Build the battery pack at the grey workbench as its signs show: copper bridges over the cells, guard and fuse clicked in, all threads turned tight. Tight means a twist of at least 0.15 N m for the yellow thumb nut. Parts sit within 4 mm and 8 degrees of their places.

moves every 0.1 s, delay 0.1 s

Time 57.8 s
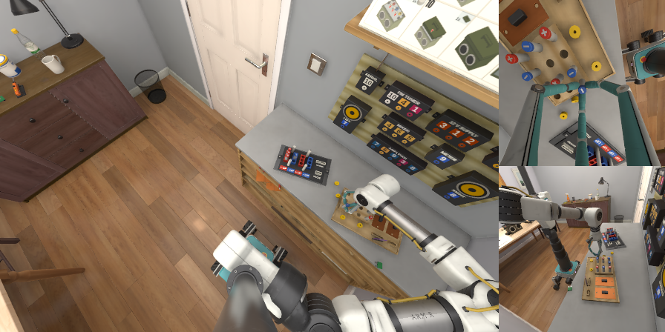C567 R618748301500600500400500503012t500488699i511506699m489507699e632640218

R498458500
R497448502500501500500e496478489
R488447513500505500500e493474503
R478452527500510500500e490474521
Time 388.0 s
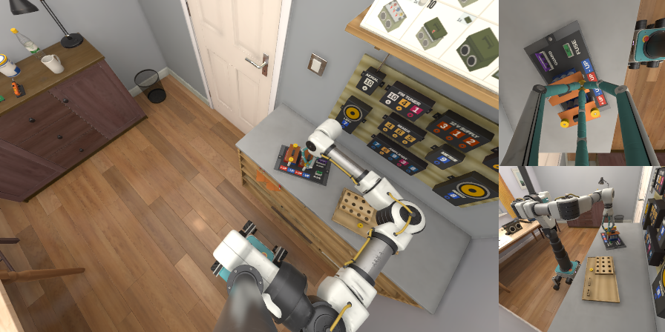C567 R573740354500600500412500452008t500490699i510505700m491505699e611661270

R499499500500418500500
R499499500500419500500e500499500
R499499499500419500500
R498499499500423500500
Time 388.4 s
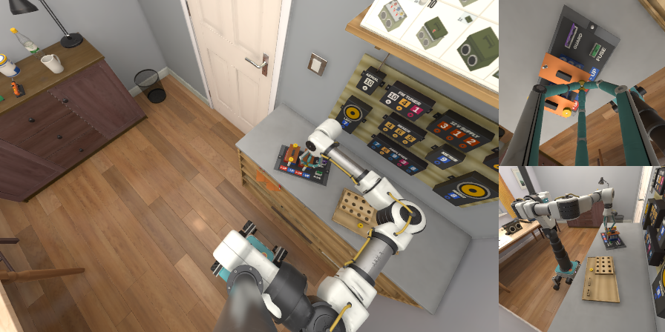C567 R573739354500600500481500402008t500490699i510505700m491505699e611660270

R498503499500443500500
R499506500500471500500
R499505500500510500500e500502500
R499503500500543500500e500501500
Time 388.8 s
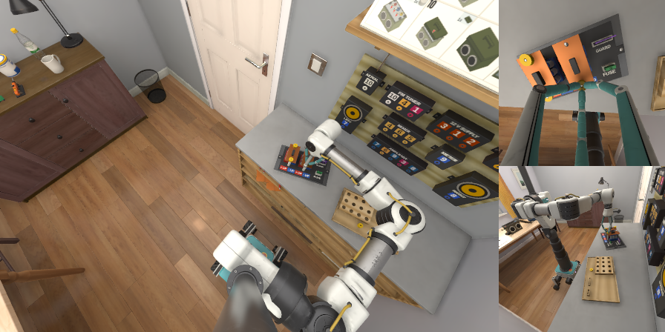C567 R573740354500600500537500407008t500490699i509505699m491505699e611661270

R499503500500565500500t500499500
R499503500500576500500
R499503500500581500500e500503500
R498503500500582500500
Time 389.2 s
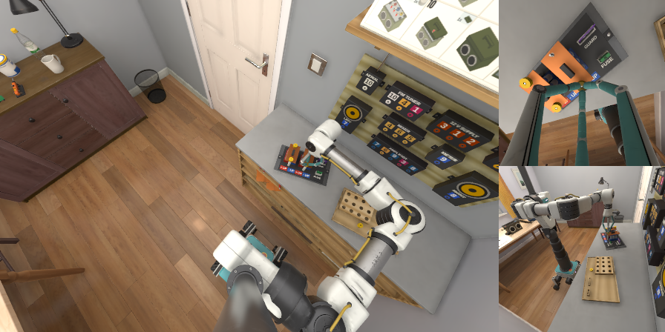C567 R573740354500600500473500404008t500490699i509505699m491506699e611662271

R498503500500583500500m500498501
R498503500500583500500e500504500
R498503500500583500500i500501501m499498501
R499503500500583500500
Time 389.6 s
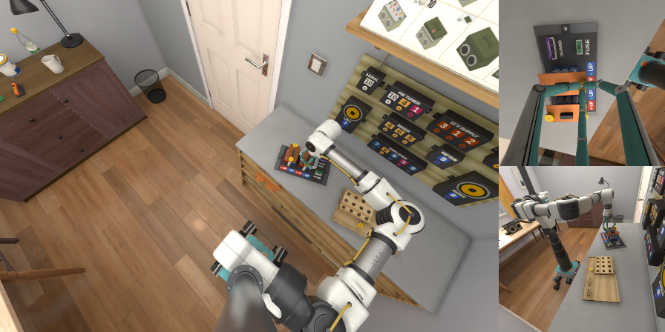C567 R573740354500600500409500459008t500489699i510504699m492506699e611662271

R499503499500583500500i499502501m498498501e500504500
R499503499500583500500
R499503500500583500500i499503501m497498501
R499503500500583500500e500504500
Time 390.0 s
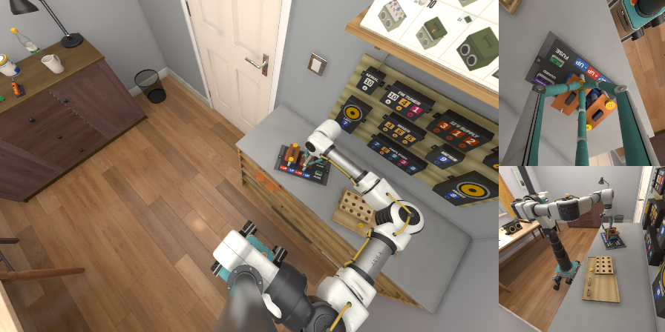C567 R573740354500600501410500544008t500489699i509504699m492505700e611663271

R500503500500583500500
R500503499499583500500
R500503499499583500500i500504500e500505499
R499503499500583500500m497499500
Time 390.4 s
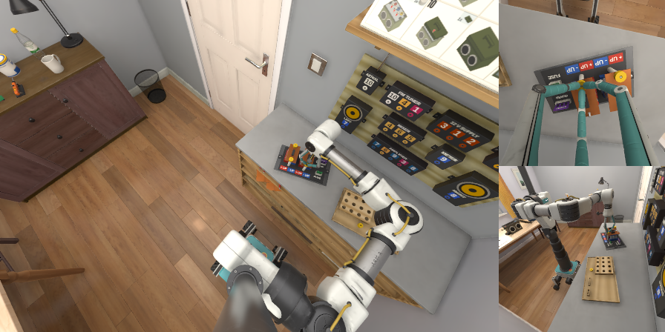C567 R573740354500600500477500597007t500489699i508505699m492505700e611664271

R499503499500583500500e501503498
R499503499500582500500i501501501m496500501
R499503499500582500500m497500501
R499503499500583500500i502500501e501505498
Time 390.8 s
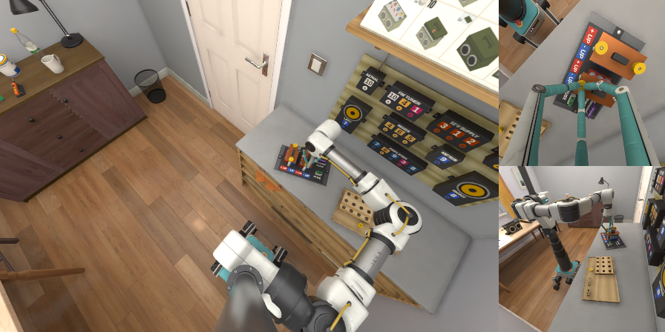C567 R573740354500600500560500580008t500489699i508507699m491504699e611665271

R499503499500583500500
R499503499500583500500m498501501
R498503499500583500500t500500501e500507499
R498503500500579500500i503500502
